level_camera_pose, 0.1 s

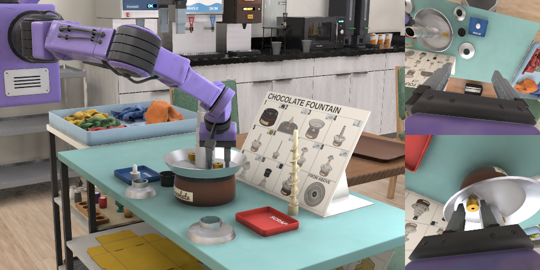R 43 419 1460, 3 91 41, -100 1 6, 36. L -93 75 1747, 0 100 0, -53 0 85, 94. Base. Camera 537, 0 23 97, 100 0 0
R511605615503591541400501506036 L477519687500600500447500585094 B500500500

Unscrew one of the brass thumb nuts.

R511605615525591535418500558036
